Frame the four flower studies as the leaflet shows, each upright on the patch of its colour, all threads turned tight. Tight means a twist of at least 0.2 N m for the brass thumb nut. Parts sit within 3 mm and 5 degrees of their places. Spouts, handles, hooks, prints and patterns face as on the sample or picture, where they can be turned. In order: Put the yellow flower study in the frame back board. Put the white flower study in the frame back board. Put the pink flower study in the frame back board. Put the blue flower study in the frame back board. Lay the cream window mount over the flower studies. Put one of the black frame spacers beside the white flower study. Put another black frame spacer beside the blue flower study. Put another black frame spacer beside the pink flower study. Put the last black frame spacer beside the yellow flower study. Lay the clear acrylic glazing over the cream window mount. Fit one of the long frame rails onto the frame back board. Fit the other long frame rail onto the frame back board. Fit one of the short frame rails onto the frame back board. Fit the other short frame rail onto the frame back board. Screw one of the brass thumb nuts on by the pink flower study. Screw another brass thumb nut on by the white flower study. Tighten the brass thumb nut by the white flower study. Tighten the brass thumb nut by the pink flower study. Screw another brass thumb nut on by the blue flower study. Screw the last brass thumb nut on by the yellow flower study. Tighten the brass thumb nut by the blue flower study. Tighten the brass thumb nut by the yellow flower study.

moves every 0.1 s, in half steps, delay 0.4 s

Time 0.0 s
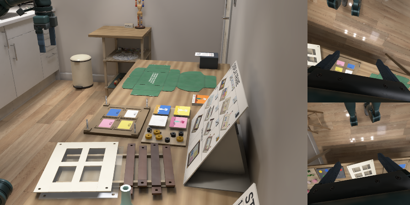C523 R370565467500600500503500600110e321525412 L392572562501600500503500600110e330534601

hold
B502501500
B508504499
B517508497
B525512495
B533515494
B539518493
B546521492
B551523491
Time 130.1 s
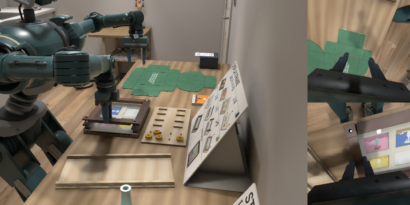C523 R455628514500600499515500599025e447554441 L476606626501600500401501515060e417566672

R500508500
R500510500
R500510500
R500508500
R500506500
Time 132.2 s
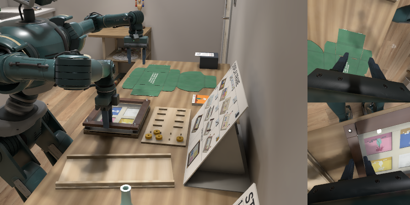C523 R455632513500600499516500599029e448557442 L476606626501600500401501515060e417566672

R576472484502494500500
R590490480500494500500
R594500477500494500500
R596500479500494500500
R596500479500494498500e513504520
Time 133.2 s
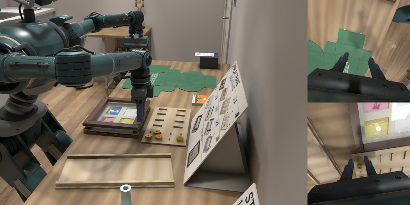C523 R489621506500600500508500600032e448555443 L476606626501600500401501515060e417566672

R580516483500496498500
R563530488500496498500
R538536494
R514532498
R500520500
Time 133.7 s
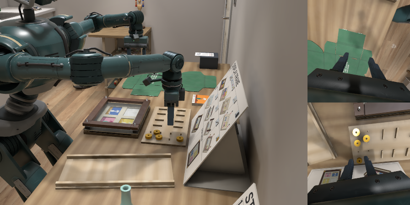C523 R515622500500600501502499600032e454559454 L476606626501600500401501515060e417566672

hold
hold
hold
R500516500
R502532500498500500500
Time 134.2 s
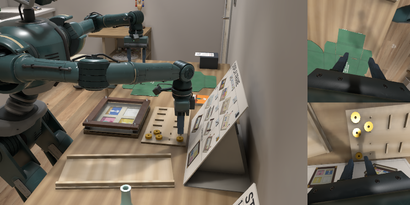C523 R521629499500600501501499600032e457565460 L476606626501600500401501515060e417566672

R500536500
R500530500
R500526500
R500522500
R500512500
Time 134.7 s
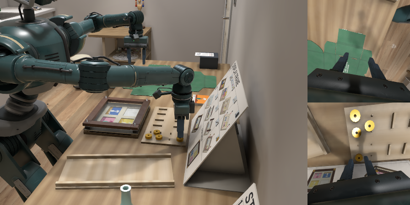C523 R521633499500600500501500600032e457566461 L476606626501600500401501515060e417566672

R500504500
hold
hold
R500500500500500500480
hold
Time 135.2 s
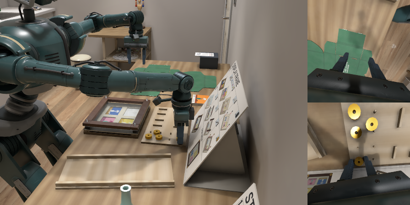C523 R521639499500600500501500600032e457570462 L476606626501600500401501515060e417566672

hold
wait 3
R500478500 L500500500500500500472
R498452500 L499500496
R492424503500496500500 L503502479500492500500
R479414505502490500500 L505506457500484500500
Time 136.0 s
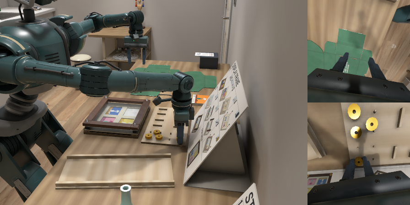C523 R521639499500600500501500600024e457570462 L476606626501600500401501515060e417566672

R445440513500476500500 L510510432500474500500
R412478520500462502500 L512510411500468500500
R398498524500456502500e473480445 L515512401500464500500
R396500524500454502500 L515512399500464500500
R395500525500454502500 L513512401498462500500e581456447
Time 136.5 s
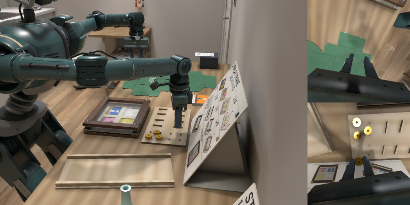C523 R515622501501600500492500600024e455560455 L477608617501600500400501504032e424562670

R395500525500454502500 L515512399498462498500e579454437
R395502525500454502500 L515512401500462498500
R395502527500454502500 L515512399500462500500
R395502527500454500500 L515512399498462500500
R393502525500454500500 L517512398498464498500
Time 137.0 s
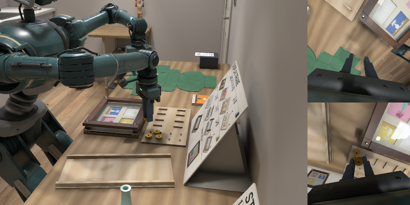C523 R487621507501600500451500587024e449556443 L481611590500600501405501470032e447550656

R395500525500454502500e501492504 L515512401498464498500
R396500524500454502500e506490511 L515512401500462500500
R399500526500456502500e511492519 L515512401500462500500
R404500523500458502500e515494528 L515514401500464498500
R428500517500468502500 L515512401498464498500
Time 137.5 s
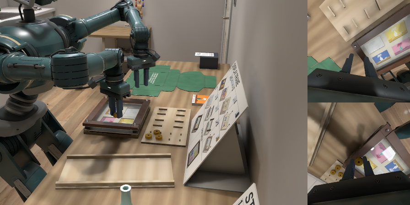C523 R461622513501600500422501562024e447555440 L485614565500600501419501442032e463545638

R455500511500480500500 L515512401498462498500e519498402
R479502505 L515512401500462498500
R492500501500498502500 L515512399500464500500
R500500500 L515514399498464500500
L515516403498464498500
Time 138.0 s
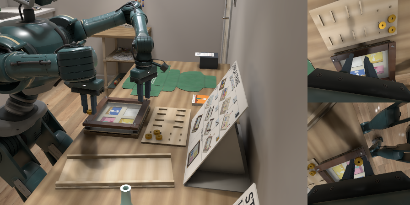C523 R437622518501600500405501530024e449553445 L489618537500600500444500417032e474544611

L511526417500470498500
L510536434500476500500
L507540465498486500500
L504536489
L502520500500500498500
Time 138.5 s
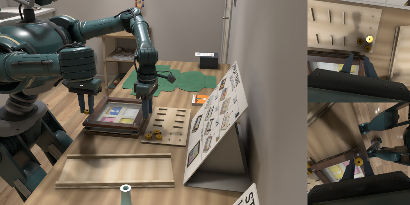C523 R436622519500600500404500528024e450553446 L492622510500600500475500403032e475548583

hold
hold
hold
hold
hold
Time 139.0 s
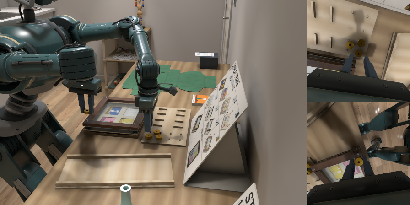C523 R436622519500600500404500528024e450553446 L493630503500600500484500401032e474555573

R500502498
R499504496
R497506492
R497506492500500498500
R499506494
R499508496
R499510496
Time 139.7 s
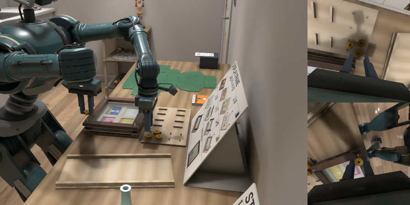C523 R435623518500600500404500528024e450554446 L493630503500600500484500401032e474555573

R500510498
R500508500
R500508500
R500510500
R500510500
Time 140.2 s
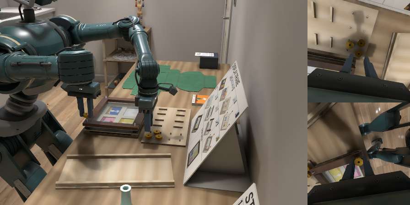C523 R435625517501600500404501528024e449555445 L493630503500600500484500401032e474555573

R500510500
R500510500
R500508500
hold
R500500500
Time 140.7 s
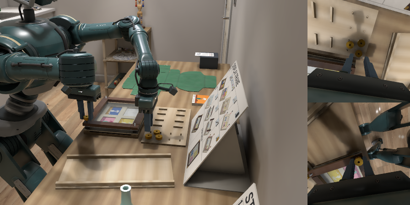C523 R435628517501600500404501528024e450557445 L493630503500600500484500401032e474555573

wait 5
L500516500
L500530500
L500534500
L500530500
L500526500
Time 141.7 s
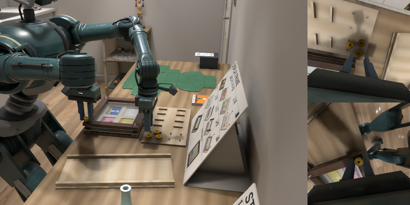C523 R435628517501600500404501528024e450557445 L494630503500600500484500401032e474555573

L498522500
L498512500
L500504500
hold
hold
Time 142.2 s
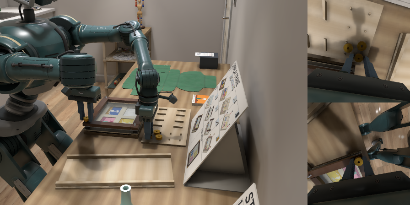C523 R435628517501600500404501528024e450557445 L494638503500600500484500401032e474559572

L500500500500500500480
hold
hold
hold
hold
hold
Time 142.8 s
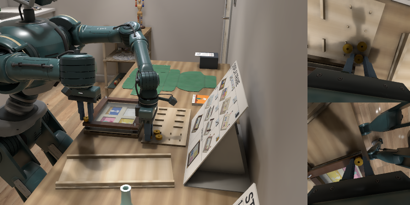C523 R435628517501600500404501528024e450557445 L494639503500600500484500401025e475560572

L500478500
L500452500
L499426506500496500500
L499416518500488500500
L498440551500464500500
L495474584500442500500
L494494602500430502500
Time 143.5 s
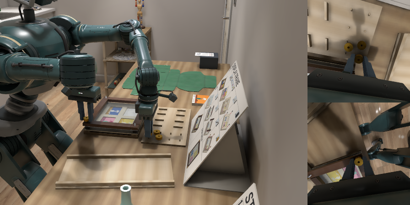C523 R435628517501600500404501528024e450557445 L494634503500600500484500401025e474557573

L494500606500428502500
L494502604500428502500e490468591
L492502604500426500500
L492500604502426500500
L494500604502428502500
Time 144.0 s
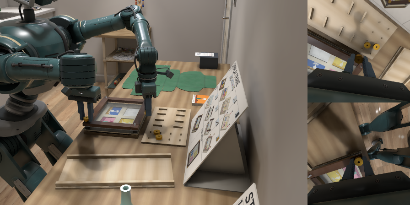C523 R435628517501600500404501528024e450557445 L492622519501600499523499403025e475545590

L496500602500430502500
L494500592500434500500
L495500570502450500500
L497500545502468500500
L499500522
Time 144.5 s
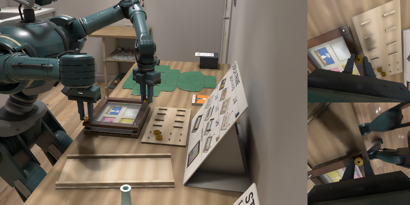C523 R435628517501600500404501528024e450557445 L491622548501600500580499439025e470538615

L501500506500496500500
hold
hold
L500500500
L501502504
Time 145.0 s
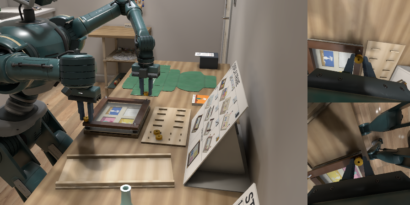C523 R435628517501600500404501528024e450557445 L490622565501600500597499475025e464537629

L501506506
L501508508500500502500
L501506508
L501506506
L501508504
L500510502
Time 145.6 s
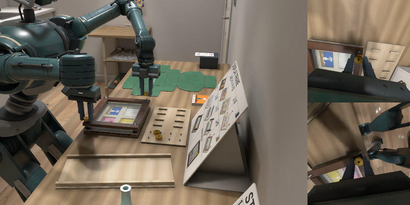C523 R435628517501600500404501528024e450557445 L490623565501600500597499475025e464537629

L500510500
L500510500e505516503
L500510500e505520507
L500510500e505514503
L500510500
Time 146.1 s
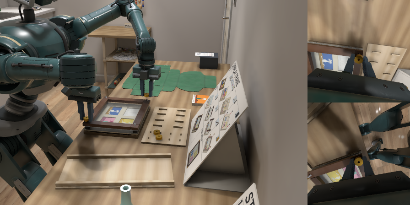C523 R435628517501600500404501528024e450557445 L490625567500600500597500475025e464538630

L500510500
L500512500
hold
L500500500
hold
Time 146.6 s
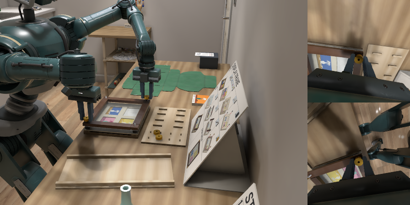C523 R435628517501600500404501528024e450557445 L490627567500600500597500475025e466542631

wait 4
R500500500500544500505 L500500498500544500504
R500500500500588500500 L500500498500588500500
R500500500500602500500 L500500498500604500500
R500500500500604500500e500502500 L500500498500606500500
R500500500500604500500 L500500498498606500500e500506502
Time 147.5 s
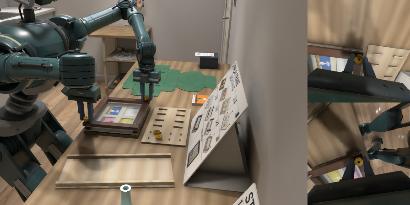C523 R435628517501600500405501532024e450558445 L490629567500600500596500471025e466543631

R500500500500604500500 L500500498498606500500
R500500500500604500500 L500500498500604500500
R500500500500604500500 L500500498500604500500
R500500500500604500500 L500500498498604500500
R500500500500606498500e500502500 L500500498498604500500e500504502
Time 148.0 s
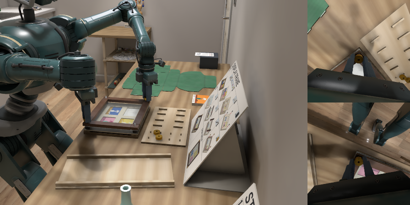C523 R435629517500600500472501596024e450559445 L490629567500600500530500405025e466545632

R500500500500604498500 L500500498500604500500
R500500500500604500500 L500500498500606500500
R500500500502604500500e498504500 L500500500498606502500
R500500500502606500500 L500500500498606502500
R500500500500604500500 L500500498500604500500e500504502
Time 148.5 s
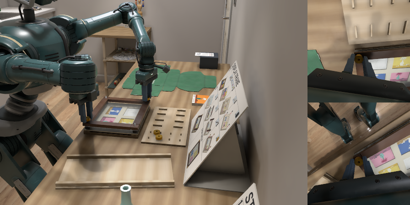C523 R435629517501600500557500582024e450561444 L490629567501600500446500416025e466547633

R500500500500604500500 L500500498500604500500
R500500500500604500500 L500500498498604500500
R500500500500604500500 L500500500498604500500e500502500
R500500500500606500500 L500500500500606500500
R500500500500606500500e500506498 L500500500500606500500
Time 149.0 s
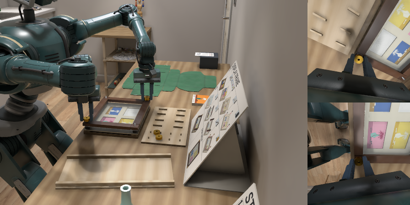C523 R435629517501600500600499499024e450562444 L490629567500600500400500499025e466550634

R500500500500604500500 L500500500500604500500
R500500500500604500500 L500500498500604500500
R500500500500604500500e500504498 L500500498500604500500
R500500500500604500500 L500500500500604500500
R500500500500604500500 L500500500500604502500e500504502
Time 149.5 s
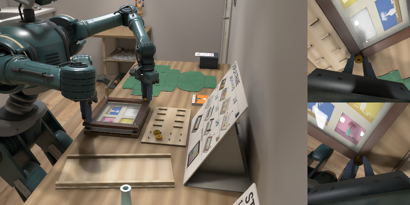C523 R435629517500600500546500411024e450565444 L490629567500600500453500588025e466551635

R500500500500604500500 L500500498500606502500
R500500500500604500500 L500500498500606500500e500500500
R500500500500598500500 L500500498500598500500
R500500500500560500500 L500500498500560500500
R500500500500522500500 L500500498498522500500
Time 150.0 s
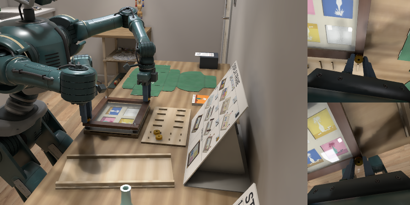C523 R435629517500600500452500412024e450567443 L490629567500600500547500588025e466553635

hold
hold
R500502500500454500510e503486504 L500500498500454500510
R500502500500408500507 L500500498500406500506e500496500
R500500500500390500500 L500500500500388500500
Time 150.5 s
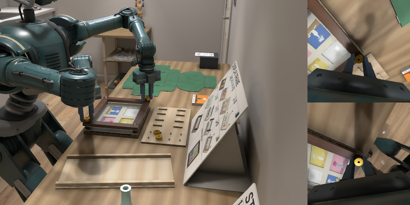C523 R435629517500600500412500452024e449569443 L490629567500600500587500549025e466554635

R500500500500390500500 L500502502500390500500e500490498
R500500500500388500500 L500502500500390500500
R500500500500390500500 L500498498500390500500
R500500500500390500500 L500500500500390500500
R500500500500390500500 L500500502500390500500e499490496
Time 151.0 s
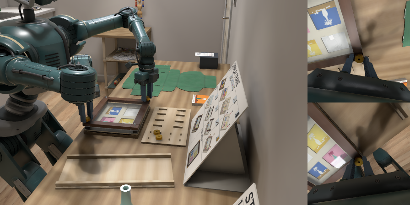C523 R435629517500600500449500414023e450566443 L490629567500600500549500587031e466553635

R500500500500390500500 L500500500500388500500
R498500498500390500500 L500500500500390500500
R500500500500390500500e500488502 L500500500500390500500
R500500500500388500500 L500500500500390500500
R500500500500390500500 L500500500500390500500e499490496
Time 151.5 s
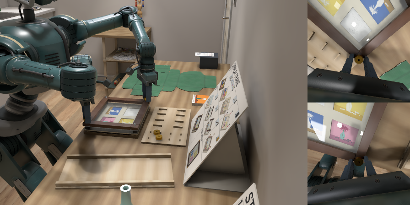C523 R435629517501600500549499413031e450565444 L490629567500600500450500587031e466551635

R500500500500390500500 L500500500502390500500
R500500500500388500500 L500500500502388500500
R500500500500388500500 L500500500500388500500
R500500500500390500500e500488502 L500500500500390498500e499488496
R500500500500390500500 L500500500500392500500
